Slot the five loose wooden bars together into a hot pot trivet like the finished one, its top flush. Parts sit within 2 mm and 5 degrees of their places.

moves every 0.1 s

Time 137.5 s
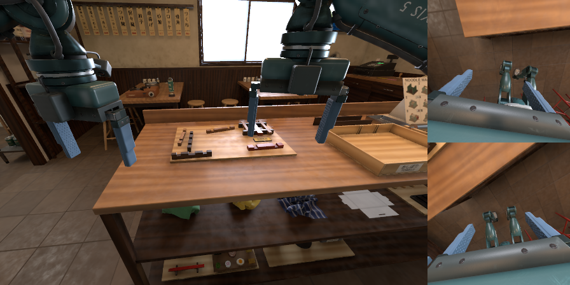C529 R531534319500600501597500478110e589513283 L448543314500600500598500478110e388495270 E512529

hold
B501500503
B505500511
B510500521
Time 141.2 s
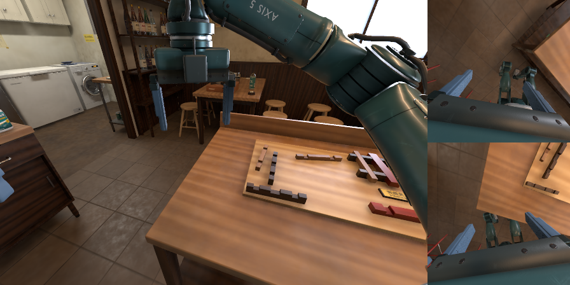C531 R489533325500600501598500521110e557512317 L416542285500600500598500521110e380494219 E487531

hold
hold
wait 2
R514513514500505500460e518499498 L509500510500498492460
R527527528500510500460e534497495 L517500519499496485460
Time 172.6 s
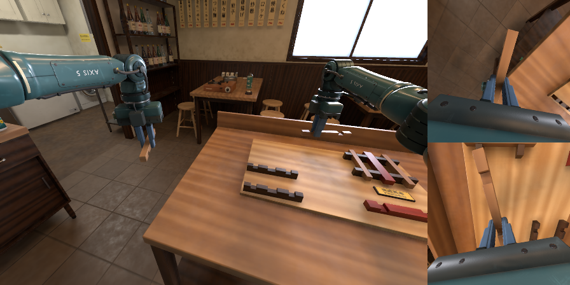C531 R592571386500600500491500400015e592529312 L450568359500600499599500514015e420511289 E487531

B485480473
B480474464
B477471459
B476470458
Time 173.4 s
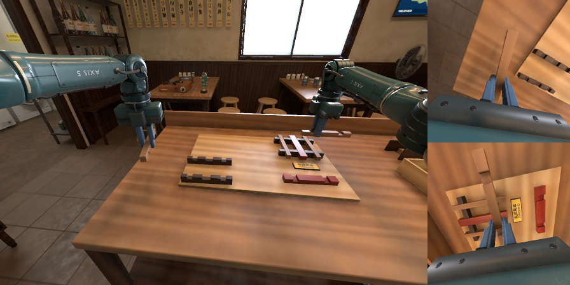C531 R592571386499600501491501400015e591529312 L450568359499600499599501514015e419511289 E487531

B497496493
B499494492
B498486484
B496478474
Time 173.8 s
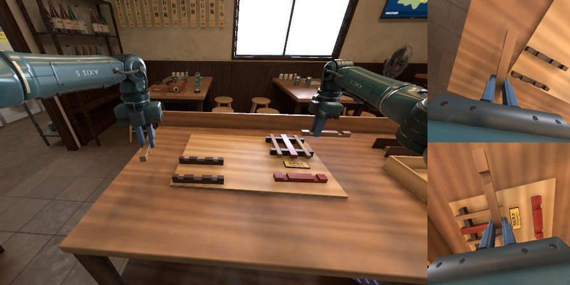C531 R592571386500600500491500400015e590529312 L450568359500600499599500514015e419511288 E487531

B493472467
B492468463
B492467462
L500500500 B493469463
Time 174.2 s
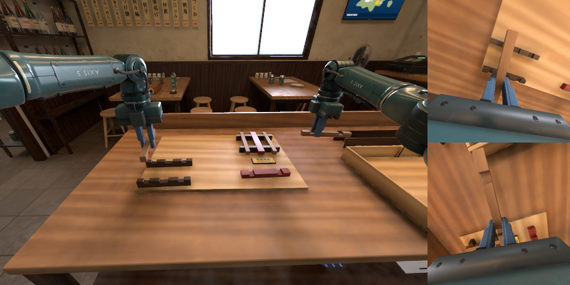C531 R592572386500600500491500400015e589529312 L450568359500600499599500514015e418511288 E487531

B494473467
B495478473
B496485482
B498493492
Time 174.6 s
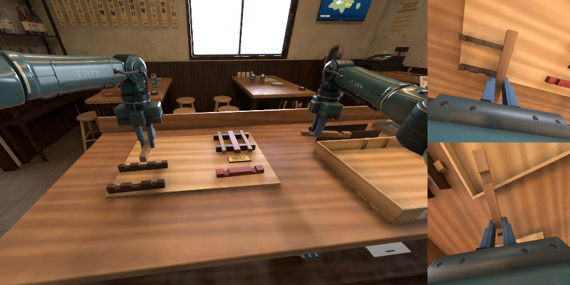C531 R592572386499600500491500400015e591529311 L450568359499600499599501514015e420511289 E487531

hold
hold
hold
hold
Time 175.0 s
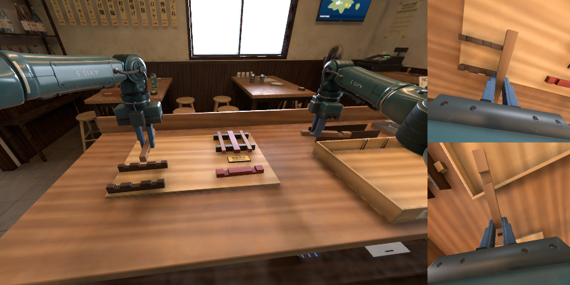C531 R592571386500600500491500400015e592529311 L450568359500600499599500514015e421511289 E487531

R480494494502498507500 L501524499
R459488487504495515500 L501547498
R450484483506494518500 L500553498500501500500
R454484483505495518500 L500543499
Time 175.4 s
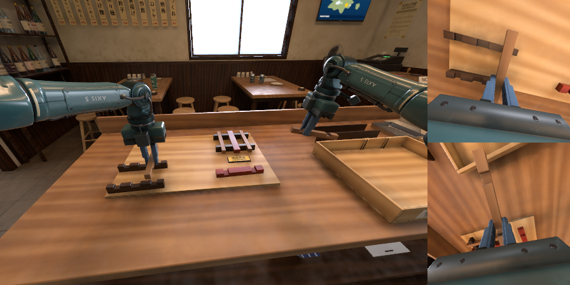C531 R577566381481598506497506400015e600529306 L450585358500600499599500513015e418516291 E487531

R471490489503497512500 L500526499
R488496496
R498500499
hold
hold
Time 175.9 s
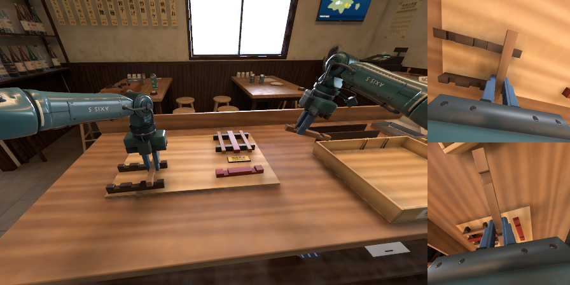C531 R572565379474596508499507400015e603530303 L450590358500600500599500513015e417519292 E487531

hold
L502507502501501500500
L503514503502501501500
L502515502
L501510501e503501501
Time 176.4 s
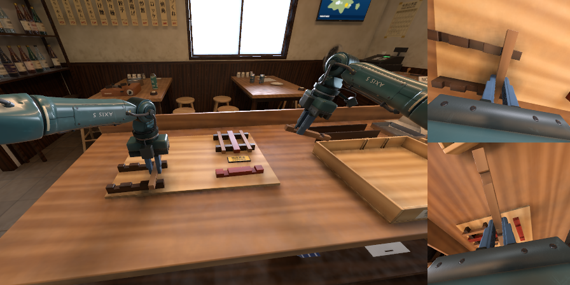C531 R572565379474596507499507400015e603530303 L451594358499600501599501512015e418521292 E487531

L500507500
L500507500
L500508500
L500508500
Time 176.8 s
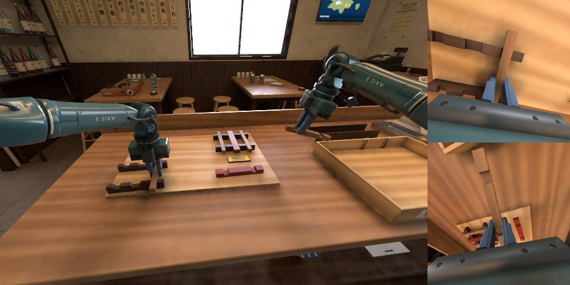C531 R572565379474596508498507400015e603530303 L451597359499600501599501512015e418522293 E487531

Le498506502
L500501500
hold
hold
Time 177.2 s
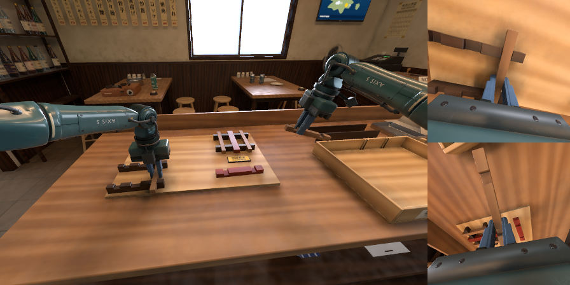C531 R572565379474596508499507400015e603530303 L451598359499600501599501512015e418523293 E487531

L500501500500500500515
hold
hold
hold
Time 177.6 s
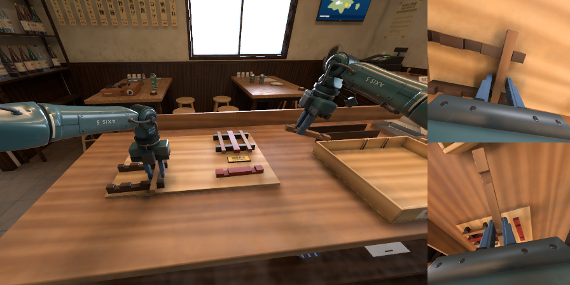C531 R572565379474596507498507400015e603530303 L451598358499600501599501512030e418524293 E487531

R491497497501499503500 L500490499499499498500
R475492492503497509500 L502472498497497494500
R464488488504496513500 L503462496496495490500
R460487486504496514500 L505466494494494486500
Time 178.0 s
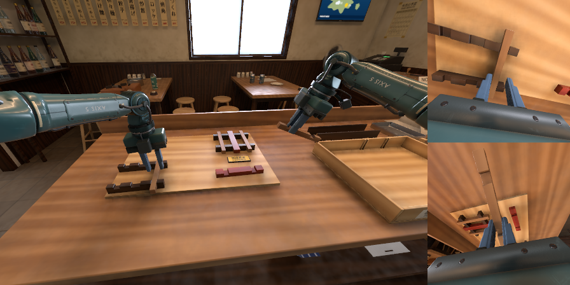C531 R561561375461591510501512401015e606531301 L452587357510599497598491517030e416521292 E487531

R460487486504495514500 L505475493492493484512
R460487487504495514500 L506479493492492483500
R461486487504496514500e506502494 L506479493492492483500
R461486486504496514500 L505479493492492484500
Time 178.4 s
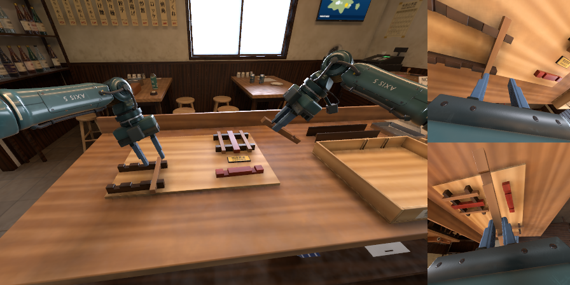C531 R544556370443581513505519402015e609533299 L454578354534593488591471531042e411522290 E487531

R461486486504496514500 L505479494492492484500
R461487486504495514500 L506479494492492483500
R461486486504495514500 L505479494492493483500
R462485486504496514500 L505479495492493484500
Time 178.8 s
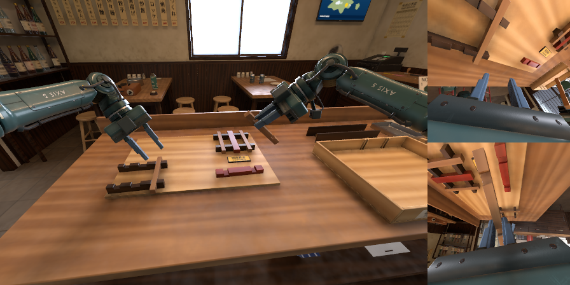C531 R527550364427567513507526404015e610535298 L457569352557580482577455545042e406525289 E487531

R462486486504496514500 L505478495492492484500e489504495
R462486486504495514500 L505478494492492483500e487504494
R462486486504495514500 L504478495492492483500e486505492
R462485486504496514500 L504478495492492483500
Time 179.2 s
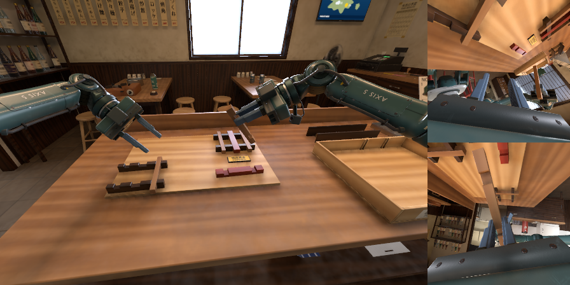C531 R511544358414551511507533406015e609538299 L459560350576562482559445559042e401527286 E487531

R462485485504496515500 L504477495492492483500
R463485485504496514500e493504507 L503477495492493484500
R463485485504496514500e492505508 L503478496492492484500
R463485486505496514500e488507511 L503477496492492483500
